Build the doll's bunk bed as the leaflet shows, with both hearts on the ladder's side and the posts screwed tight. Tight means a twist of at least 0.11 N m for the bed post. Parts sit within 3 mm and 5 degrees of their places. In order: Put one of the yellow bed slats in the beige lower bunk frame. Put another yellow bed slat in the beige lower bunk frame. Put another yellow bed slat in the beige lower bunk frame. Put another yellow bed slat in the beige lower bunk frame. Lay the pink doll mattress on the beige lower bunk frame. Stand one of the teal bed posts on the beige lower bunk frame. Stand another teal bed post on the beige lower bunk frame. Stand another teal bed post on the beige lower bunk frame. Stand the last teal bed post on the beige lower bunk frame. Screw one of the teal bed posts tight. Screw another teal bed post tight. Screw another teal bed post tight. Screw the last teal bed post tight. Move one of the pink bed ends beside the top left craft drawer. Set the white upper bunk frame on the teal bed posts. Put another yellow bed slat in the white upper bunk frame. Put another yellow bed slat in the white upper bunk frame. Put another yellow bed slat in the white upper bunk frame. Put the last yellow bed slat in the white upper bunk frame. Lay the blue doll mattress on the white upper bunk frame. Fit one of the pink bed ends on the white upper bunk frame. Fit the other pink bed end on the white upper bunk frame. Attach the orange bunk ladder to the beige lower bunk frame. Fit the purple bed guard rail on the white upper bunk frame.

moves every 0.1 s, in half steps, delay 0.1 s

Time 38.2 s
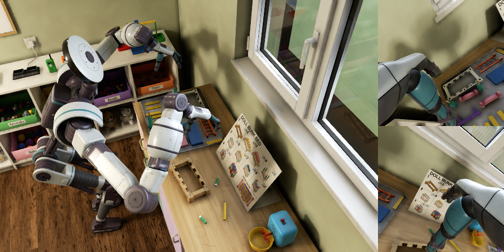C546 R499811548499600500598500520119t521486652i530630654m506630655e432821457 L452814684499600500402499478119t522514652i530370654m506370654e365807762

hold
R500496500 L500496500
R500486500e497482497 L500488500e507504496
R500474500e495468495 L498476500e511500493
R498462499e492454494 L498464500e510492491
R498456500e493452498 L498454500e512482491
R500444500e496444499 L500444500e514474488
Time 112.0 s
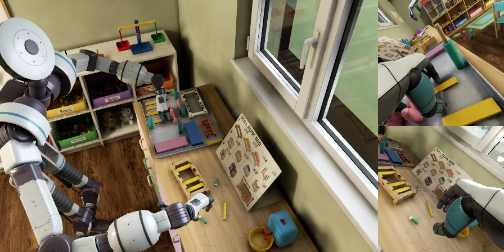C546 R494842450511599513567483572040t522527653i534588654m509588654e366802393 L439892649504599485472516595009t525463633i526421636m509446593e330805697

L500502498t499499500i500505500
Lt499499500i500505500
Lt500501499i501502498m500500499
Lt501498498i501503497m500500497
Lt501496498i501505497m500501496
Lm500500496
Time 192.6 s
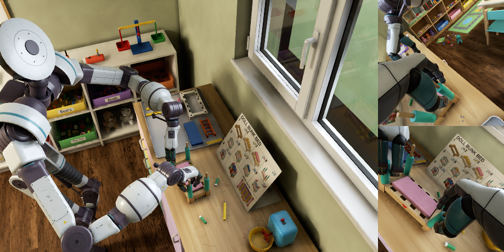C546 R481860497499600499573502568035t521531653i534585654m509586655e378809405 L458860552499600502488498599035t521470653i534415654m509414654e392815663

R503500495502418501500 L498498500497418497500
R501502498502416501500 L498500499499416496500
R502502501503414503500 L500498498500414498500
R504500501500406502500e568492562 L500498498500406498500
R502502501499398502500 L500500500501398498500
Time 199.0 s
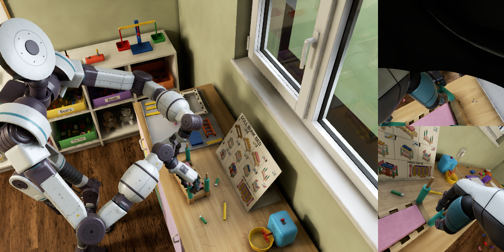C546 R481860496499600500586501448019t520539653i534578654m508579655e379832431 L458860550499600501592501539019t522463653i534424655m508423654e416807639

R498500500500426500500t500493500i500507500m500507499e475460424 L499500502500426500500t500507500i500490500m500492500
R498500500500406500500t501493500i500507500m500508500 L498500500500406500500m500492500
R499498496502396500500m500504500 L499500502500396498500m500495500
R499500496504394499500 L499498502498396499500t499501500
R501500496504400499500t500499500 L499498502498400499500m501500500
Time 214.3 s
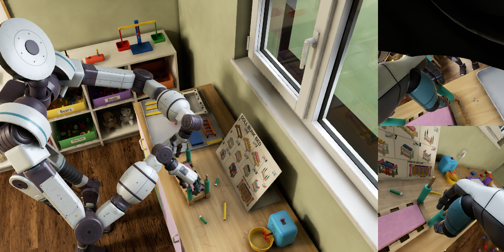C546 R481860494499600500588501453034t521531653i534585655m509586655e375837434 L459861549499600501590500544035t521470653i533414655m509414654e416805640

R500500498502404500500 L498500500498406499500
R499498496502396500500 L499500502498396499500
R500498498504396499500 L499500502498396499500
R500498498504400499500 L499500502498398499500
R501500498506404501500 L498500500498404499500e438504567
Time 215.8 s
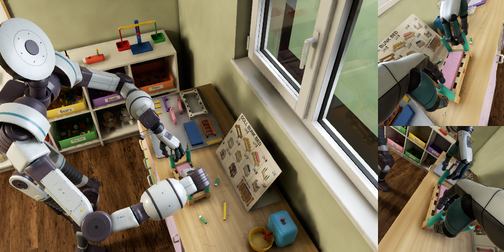C546 R481861494500600500466500594034t521531653i534586655m509586655e396809423 L458861549498600500404498528035t521470653i533414655m509414654e383827658

R501498504497398503500 L500502498506396499500
R501498504497414503500e563446555 L500500498506414499500
R501498504497438503500e549440533 L499500496504438499500
R502496500496466501500 L500498498504468499500
L498498499504488501500
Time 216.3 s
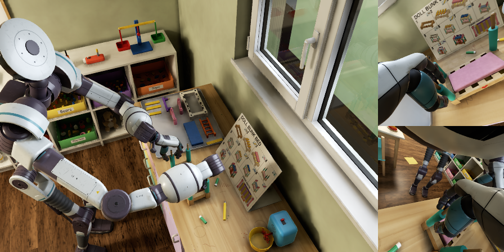C546 R481861494499600500410499544034t521531653i534586655m509586655e412798437 L459861549499600499412499453035t521470653i533414655m509414654e384842633

hold
hold
L502500500
hold
hold
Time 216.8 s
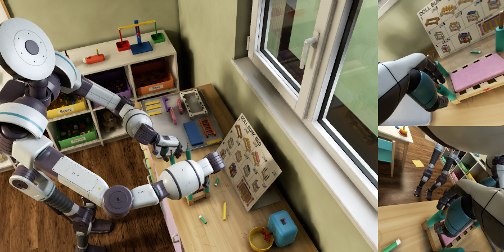C546 R481860494498600499408499539034t521531653i534586655m509586655e414796439 L458861549499600501415500448035t521470653i533414655m509414654e385843630

L500500500
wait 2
R499500496502500500500t500502500i500498500m500497500e500492492 L501500496t500498500i500503500m500502500
R498500492t500504500i500495500m500494500e501486487 L501500494500500498500t500495500i500506500m500505500
Rt500504500 Lt500492500m500508500
Rt500504500i500495500m500494500 Lt500496500i500506500m500505500
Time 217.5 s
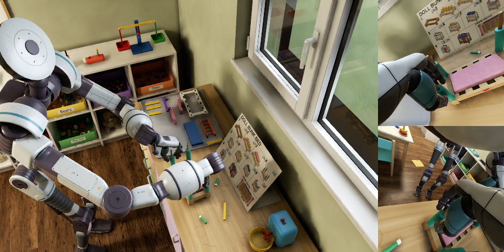C546 R481860493499600499408499539029t521533653i534582655m509582655e414794437 L459861548500600501415500448029t522467653i533418655m509417654e385843630

Rt500503500i500495500m500495500 Lt500497500i500506500m500505500
Rt500503500i500495500m500496500 L500500500t500497500m500503500
Rt500504500
R500500500500504500500t500501500i500499500e502490493 L500500500500502500500t500497499i500503499m500501499
R500500498500518500500t501508498i499496499m500495498e496492483 L500500500500518500500t501490497i499507498m500505498
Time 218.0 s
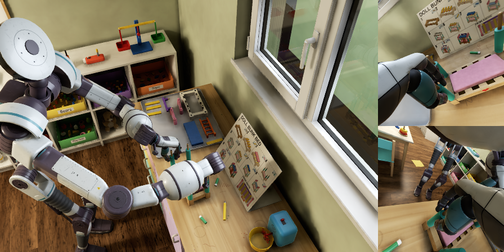C546 R481860493499600500408499539019t521537653i534576655m509577655e414794437 L458861548500600501415500448019t522463653i534424655m509423655e385843629

R500500498500538500500t502517495i499492497m499490496 L500500500500538500500t501483494i499510496m500508496
R498500499500564500500t502519494i498491497 L500500502500564500500t501485495i499508497m500508497e496462583
R498500499500584500500t502517495m499490496 L500500502498584500500t501485495i499508497m500508497
R500498498502594500500t502516496i499493498m500492497 L499498502498594500500t501484495
R500500498502596500500t501514496m500493497 L499498502496596501500t501482495i498508498m499509497e495432608
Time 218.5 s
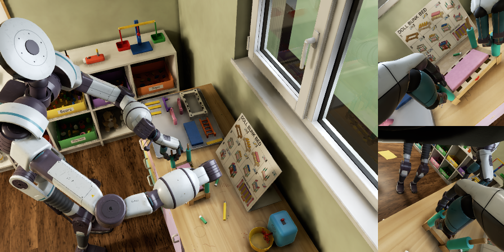C546 R481861493498600498436500577015t521539653i533575654m508574654e408796428 L459861548500600502400500493015t522461652i534427654m509424654e385836643

R500498498503596497500t501513496i499494498 L500498502496596501500
R498498499503596497500t501511497m500494498 L500500502496596501500
R498498499503596497500t501510497i499496499m500495498 L500500502496596501500t501484496i499507498m500507497
R498498499501596498500t501509498 L500500502496596501500t501487497i499506498m500506498
R498496499503594497500 L503500503497592503500t501489497i499505498m500505498
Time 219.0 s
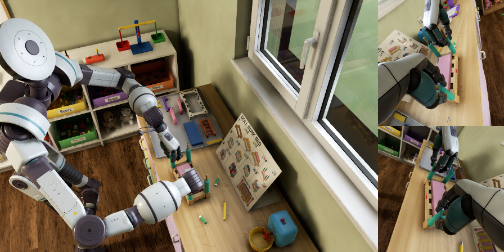C546 R481861493498600498512502599015t521539653i534575654m509575654e391801411 L458861548500600502427499569014t522461653i534427654m508425654e386820664

R498496500503590497500t501508498i499496499m500496498e431540471 L503502503497588503500t500492498i499504499m500504499
R498496500503588497500t501508498i499497499e429578503 L504502501499586502500t500493498i499503499m501503499
R498498500501588498500t501507498e433604529 L504502499499588502500t499494498
R500498500500590498500e446588534 L504502501499590502500
R502498500500592498500t501506498 L502504500499592504500t499494498i499502499m500502499
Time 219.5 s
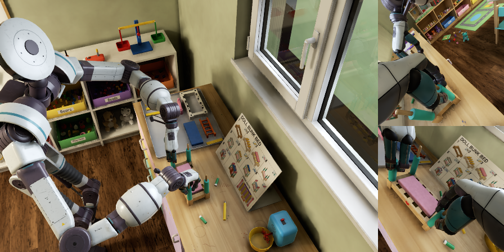C546 R480861493497600500578502563016t521538653i533575654m509575654e375814406 L459861549500600501495499600016t523462653i534427654m509425654e396807666

R502494501499596496500t502508498 L504502499501594504500t499493498i499503499m500503499
R500498502498596499500t502509498i500496499 L501504498501596504500t499491498i499504499m500504498
R500496502498596499500t502511497m499494498 L503502497500598502500t499488497i499506498m499505498
R502496501498596499500i499495498 L503504497502598501500t499486496m499506497
R500498502496586499500e534532574 L503502497502586501500t499487497i499506498
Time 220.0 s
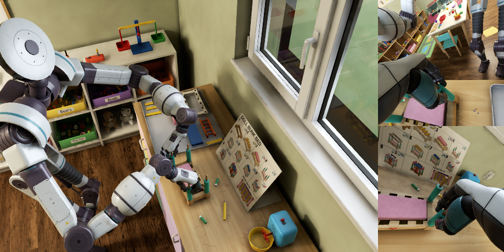C546 R480861493498600501599502487016t521539653i534575654m509575654e371830419 L459861549500600499569501572015t523461653i533426654m509424654e409805651

R500498502496568499500t501510498i499495499m500494498 L501502498502566501500t499488497m500506498
R500496502496544499500e529506536 L501502498502542501500
hold
hold
Rt502506498i499496499m500495498 Lt499490497m500505498
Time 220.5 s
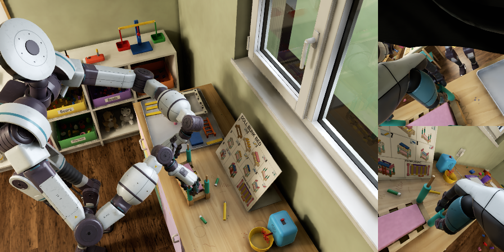C546 R480861493499600500585501448015t521539653i534575655m509576655e376835431 L459861548499600500592501539015t523461653i534426654m509424654e418803639

Rt502504499i499498499m500496498 Li499505498
Rt501502499m500498499 Lt499493498i499504499m500504499
R500496502t500501500i500499500m500499500 Lt500498500i500501500m500501500
Rt499500500i501500500m499500500 L500500498t500501500i500499500m500499500
R500496500m500501500 L500500500
R500498498500496502500t500499500i500501500 L502502500500496500500i500499500m500499500
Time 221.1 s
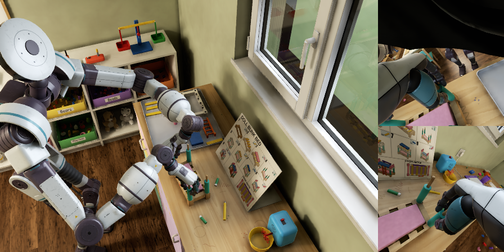C546 R481861493499600499585500448018t521538653i534576655m508578656e377835432 L459861548499600501592501539018t523462653i534425654m509423654e418803639

R500500498500478500500m500500499 L502502501500478500500t500501500i500499500m500499500
R500500498500454500500t500496500i499504500m500503499 L500500502502456500500t500503500i500497500m500496500e478504536
R498500499500426500500t500493500i499508500m500508499 L499500502500426500500t499508500i500490500m500492500
R498498499500406500500t501493500i500509500m500510499 L499500502500406498500t499506500i499489499m500491499
R498502499502396500500t501496500i500506500m500506500 L499502502498396499500i500493500m500495500e431516589
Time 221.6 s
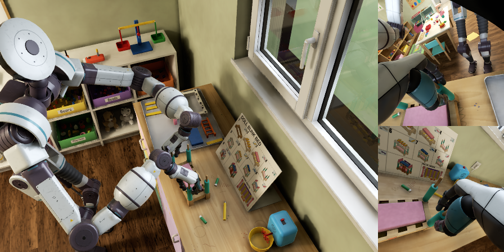C546 R480861493498600498598501482029t521533653i534582655m509583654e374831424 L459861548499600501572500569029t522467653i534418655m509417654e414804645

R500500498504396499500m500501500 L499498502498396499500i500498500
R503498495504402499500 L499498502498400499500i500501501
R501500498504408501500 L498500500498406499500
R503500497504412501500 L498500499498412499500
R503500497504414501500 L498500500498414499500
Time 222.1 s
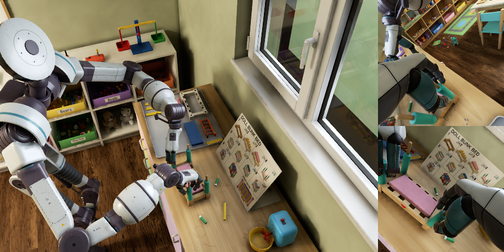C546 R480861493499600498578502562035t521530653i534586655m509586654e373816407 L459861549498600502496498600035t522469653i534414655m509414654e399807663

R503500497502414501500 L498500500497414497500
R502500500502414501500 L498500499497414497500
R504500499502414501500 L498500499499414496500
R504502499500412502500 L498498499500410498500
R502502501499406502500 L500500498500404498500
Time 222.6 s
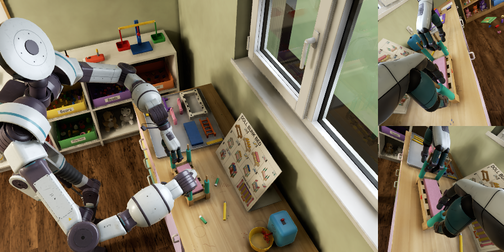C546 R481861492500600500516500599035t521530653i534586655m509586654e383810410 L459861549498600501430498571035t522470653i533414655m509414654e389813668

R502500501499398502500 L500500498501398498500e486574435
R502500501499394502500 L500500498501396498500
R504500501499394502500 L501498498503394497500
R503500503497394503500 L500500498504392499500e511574378
R501498504497406503500e570452569 L499500496504404499500
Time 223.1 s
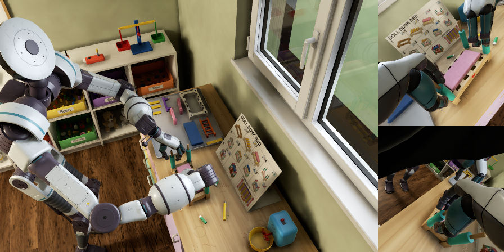C546 R481861493500600501435499576035t521530653i534586655m509586654e402804427 L459861548499600499400499492035t522469653i533414655m509414654e385831651

R501498504497424503500e558442546 L499500496506426499500
R500498500496452501500e539450524 L500500498506454499500
R500500498496478501500 L498498499504478499500
hold
hold
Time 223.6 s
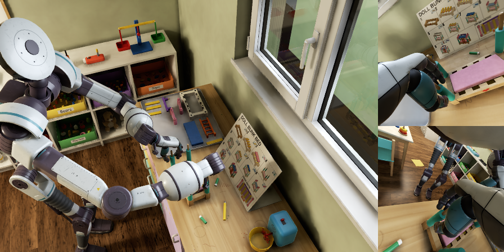C546 R481860493499600500408499539035t521530653i534586655m509586654e413794436 L459861548500600500414500448035t522469653i533414655m509414654e387840632

R500500502
L502500500
hold
hold
R500498502
hold
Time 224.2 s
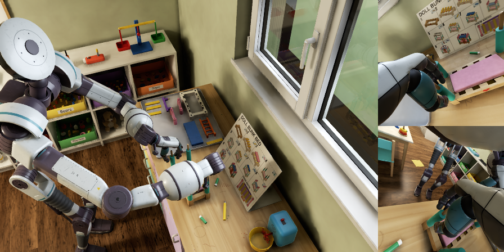C546 R481861493499600499408499539035t521530653i534586655m509586654e414794437 L459861548500600501414500448035t522469653i533414655m509414654e387840632

hold
hold
R499502496t500502500i500497500m500498500e501494494 L500500498500500502500t500499500i500503499m500502500
R498502492t500505500i500494500m500495500e502490489 Lt500496500i500506499m500505500
R499502494i500494500m500492500e500490492 Lt500492500i500506500m500508500
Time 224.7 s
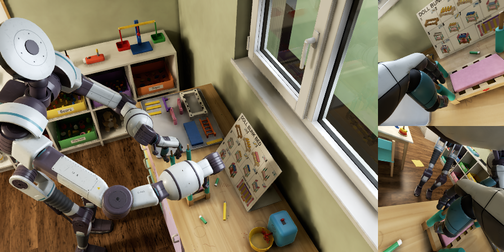C546 R481861493499600499408499539033t521531653i534585655m509585654e414794437 L459861548499600501414500448033t522469653i533416654m509415654e387840632

R500500498t500504500i500494500m500495500 L500500498t499491500m500505500
Rt500503500i500495500m500495500 Lt499497500i500504500m500505500
Rt500503500m500497500 Lt500497500i500504500m500504500
Rt500504500 Lt501494498i500504499m500503499
R500500500500502500500t500503499i500497499e503490495 L500498500500502500500t502483494i499508497m500508496
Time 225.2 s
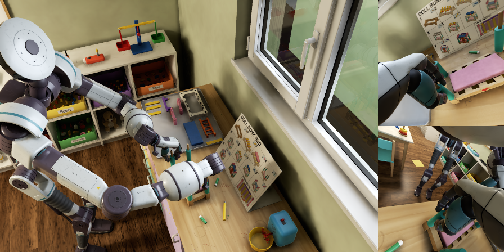C546 R481861492499600499408499539019t522537653i534576655m509577654e414792436 L459861548499600501414500448019t521462653i534423655m509423655e388840631

R500500500500516500500t501511497i499493498m500495498e496492484 L500500500500516500500t502483494
R500500498500534500500t501519494i498489497m500491496 L500498500500534500500t501483495i499509497m499508497
R498500499502558500500t501518494i498491497 L500498502500558500500m499508497
R498500499502574500500t502517495 L500498502500574500500t502481494i498510497m499509496e494452592
R498498499502584500500t502515496 L498498500498584500500t502479493i498510497m500511496
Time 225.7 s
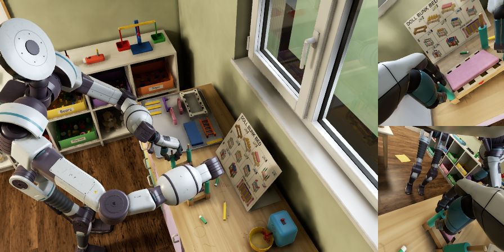C546 R481861492499600499422499563015t521539652i533574654m509576654e411793431 L459861548499600502403500474014t522459652i534425654m508424654e387838638

R500498498502586500500t503514497i499493498m499493498 L498500500498586500500t502478493i498511497
R498500499502588500500t503513497 L498500500496588501500t502479493e495436592
R500498498501588498500t503512497i499494498m500494498 L500500502496588501500t502480494i498510497m500510496
R498498499503586497500t502510497i499494498m500495498 L500500502496586501500t501483494i498508497m500509496
R498498499503586497500t501508498i499496499m500497499 L500500502496586501500t501485495i498507498m500507497
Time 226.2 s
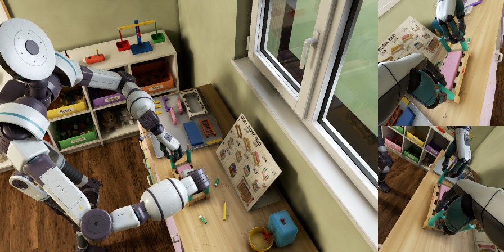C546 R481861492498600498485502599015t521539653i534574654m509575654e397798415 L458861548500600503411498546014t522459652i534425654m509424654e387823660

R498498499503586497500t501506498 L500500502497586503500t500487496i498506498m500506497
R498496500501586498500i499497499 L502500501497586503500t500488497m500506498
R499496502501584498500t501505499m500497499e444518464 L502502501499584502500i499506498
R499496502503582497500e440556490 L502502501499582502500
R498498500501584498500t502507499e440578508 L502502501499584502500
